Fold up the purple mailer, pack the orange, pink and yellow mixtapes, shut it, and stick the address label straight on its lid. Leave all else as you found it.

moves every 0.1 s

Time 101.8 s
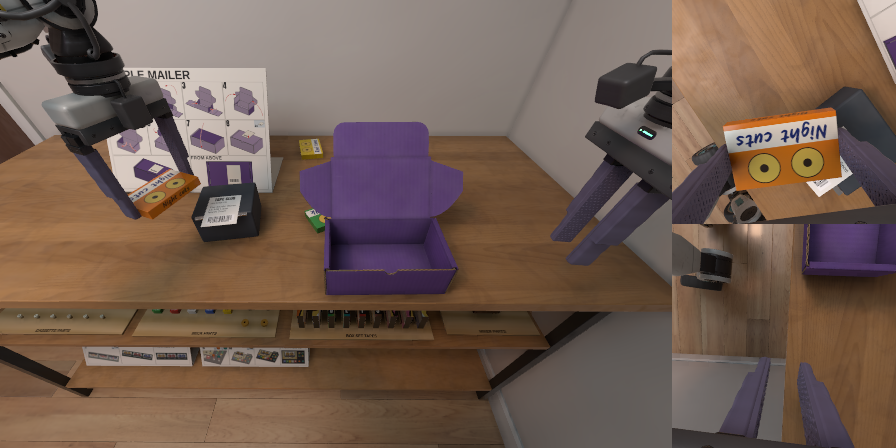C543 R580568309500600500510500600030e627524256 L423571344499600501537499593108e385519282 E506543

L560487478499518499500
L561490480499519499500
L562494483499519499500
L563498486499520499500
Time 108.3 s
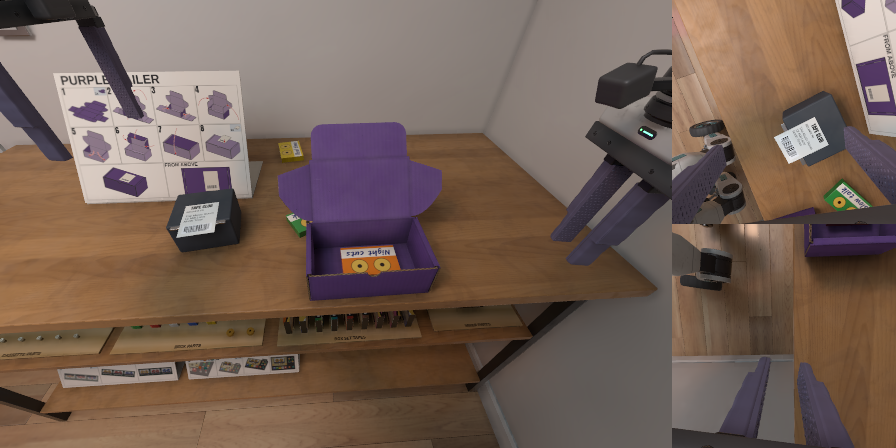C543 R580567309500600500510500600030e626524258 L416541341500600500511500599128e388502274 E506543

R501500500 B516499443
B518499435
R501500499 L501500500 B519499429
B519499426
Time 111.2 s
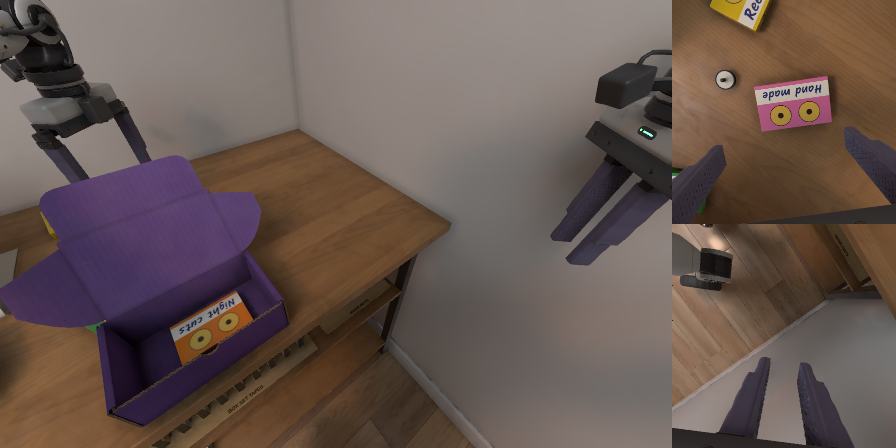C543 R580567309500600500510500600030e627524256 L390580365501600499511501599128e395520291 E506543

L484524517
L494509507
hold
hold
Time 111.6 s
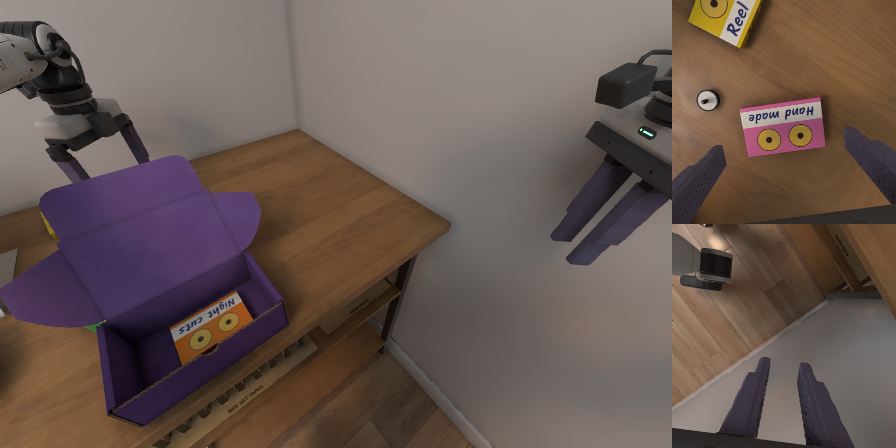C543 R580567309500600500510500600030e627524256 L386586369500600500511500599128e400524296 E506543

L499515501
L499530501
L499535501
L500531501
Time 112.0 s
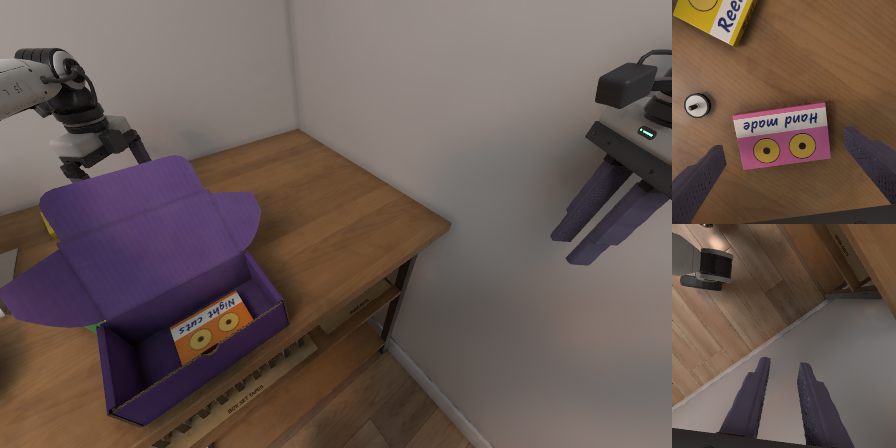C543 R580567309500600500510500600030e627524256 L386596369500600500511500599128e398529295 E506543

L500525500
L500519500
L500511500
hold
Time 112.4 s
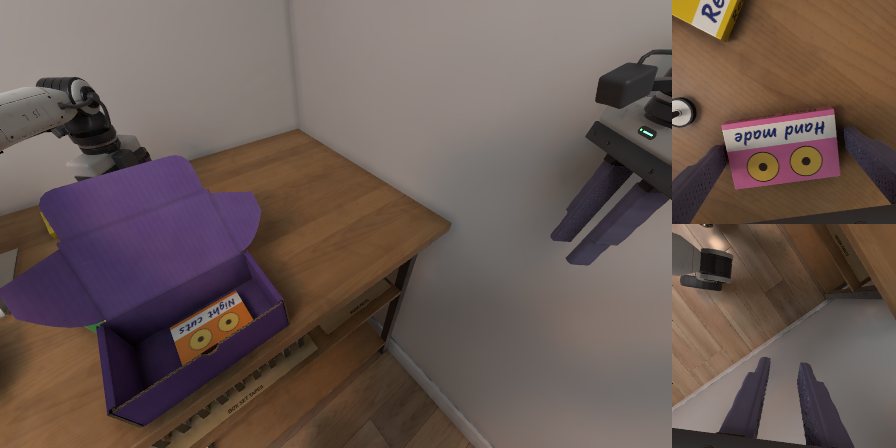C543 R580567309500600500510500600030e627524256 L386604369500600500511500599128e397532295 E506543

hold
L500500500500500500460
L500500500500500500460
L500500500500500500460
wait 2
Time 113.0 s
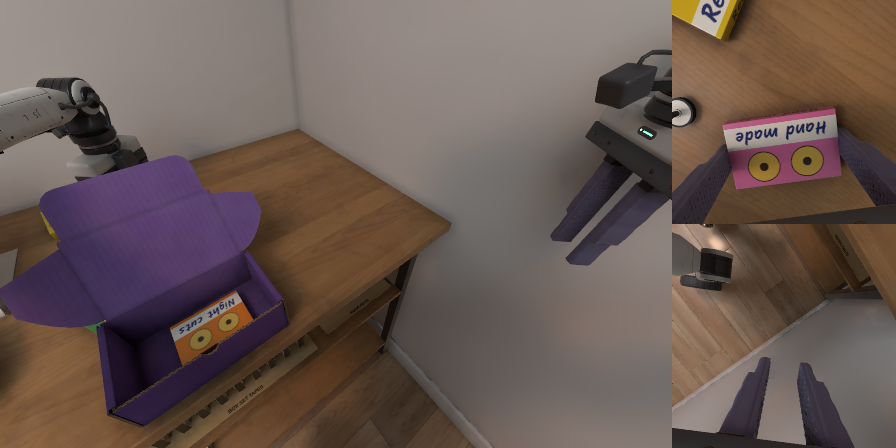C543 R580567309500600500510500600030e627524256 L386605369500600500511500599108e397532295 E506543

L500500500500499500460
L500501500500500500490
L500501500500500500490
L500501500500500500490
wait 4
L500477500
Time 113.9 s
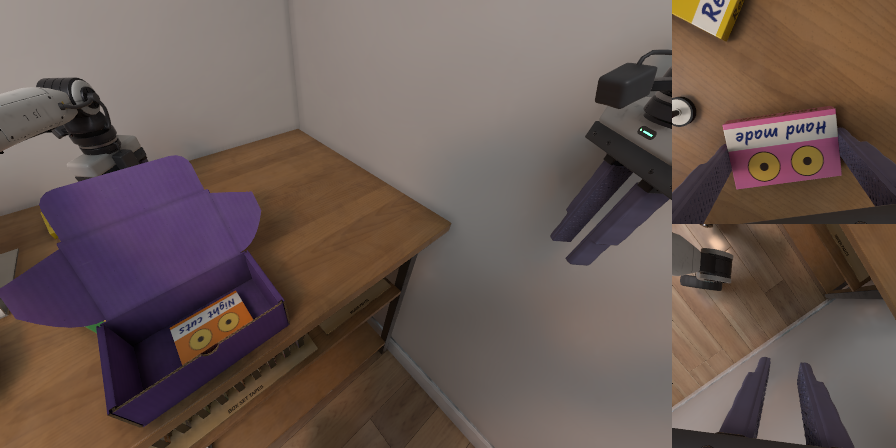C543 R580568309500600500510500600030e627524256 L386605369500600500511500599108e397532295 E506543

L500452499
L505439494e499468493
L510440487500501500500
L515444479500502500500
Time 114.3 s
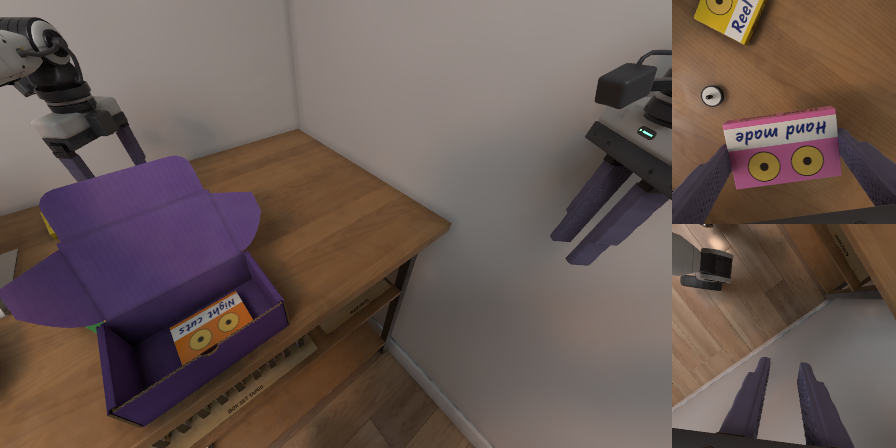C543 R580568309500600500510500600030e627524256 L388581367500600500512500599108e396520292 E506543

L520448472500502500500
L523449468499502500500
L524450467499503499500
L524450468499503499500
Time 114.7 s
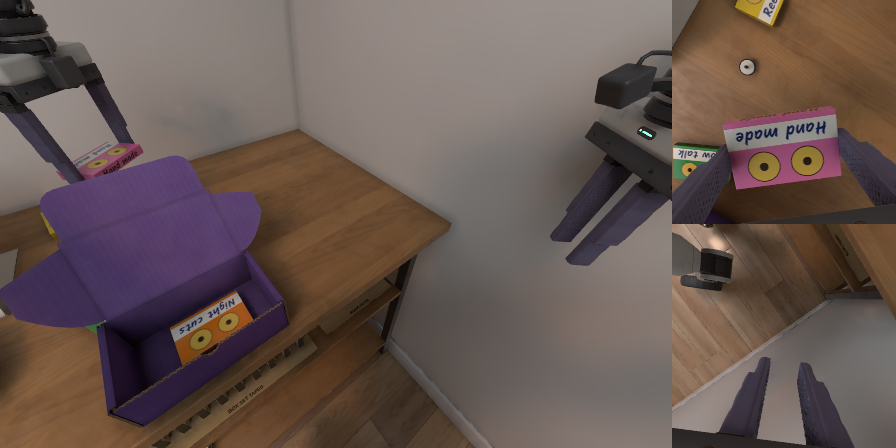C543 R580568309500600500510500600030e627524256 L397559354499600501515499599108e388510281 E506543

L524450468499503499500e498479484
L525451467499503500500e501478485
L526454465499504500500e502476483
L531462462499506499500e501479483
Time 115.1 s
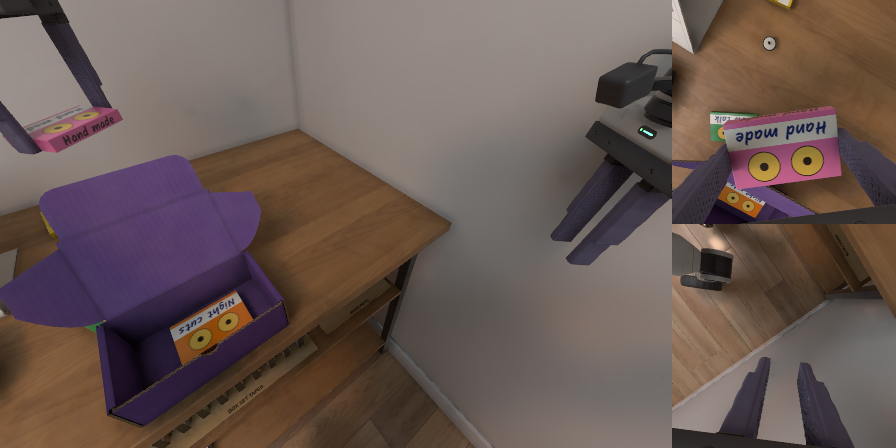C543 R580567309500600500510500600030e627524256 L408538339499600501520499598108e387501273 E506543

L536473459499509499500e498486483
L539496459499513500500e492497485
L540518461499516500500e487507489
L537536467498516499500e486513493
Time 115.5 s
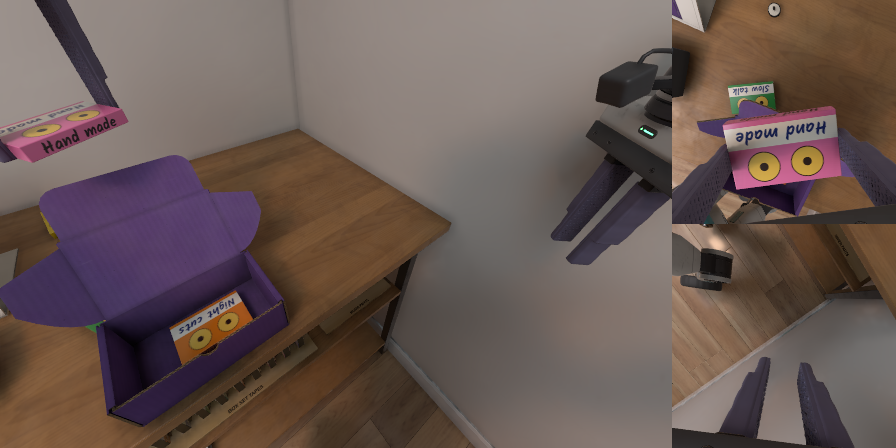C543 R580567309500600500510500600030e627524256 L424535322499600502537499593108e384499266 E506543

L533546472498516498500e488515497
L531551475499516499500e490516500
L531552476499516499500e493515503
L531553477499516499500e497513506
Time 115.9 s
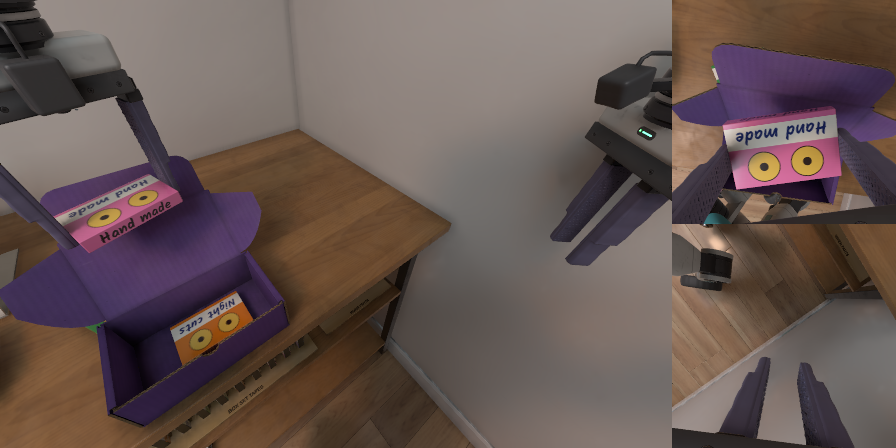C543 R580568309500600500510500600030e627524256 L436553312499600501556500583108e380505266 E506543

L530553477499516499500e499514510
L530552477499516499500e502512514
L529548478499515498500e506509516
L519531485499510498500
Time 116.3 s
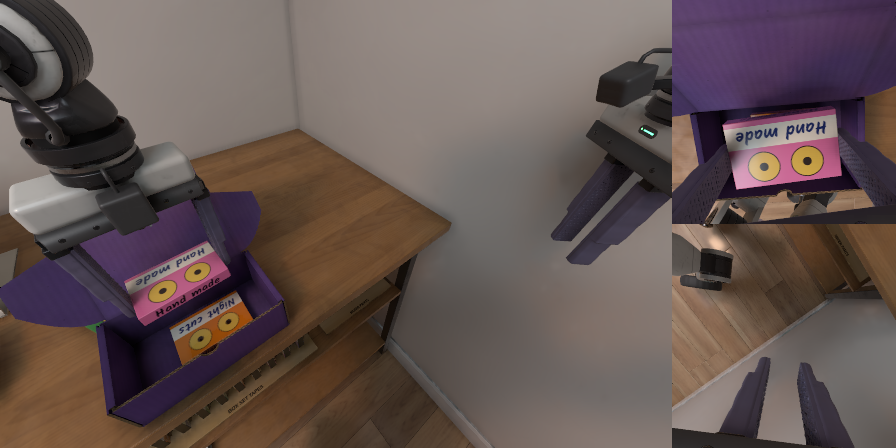C543 R580567309500600500510500600030e627524256 L450578301499600500576500566108e381509272 E506543

hold
hold
hold
L502516500
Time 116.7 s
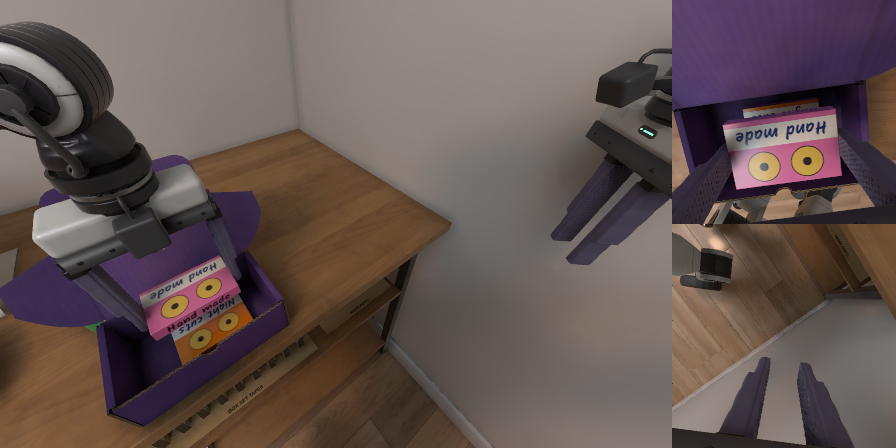C543 R580567309500600500510500600030e627524256 L452581299500600500578500563108e381510272 E506543

L503531499
L502535499
L500532499e501508506
L500526500
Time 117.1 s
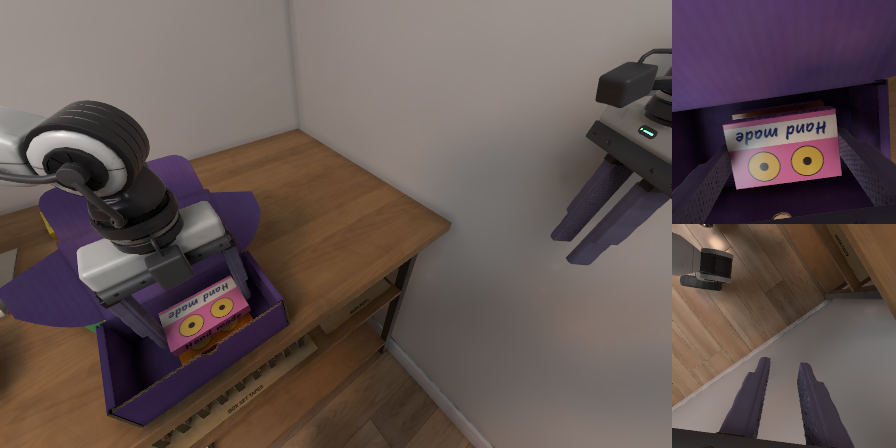C543 R580567309500600500510500600030e627524256 L452595299500600499578500563108e382514276 E506543

L500517500501500500514
L500509500
hold
hold
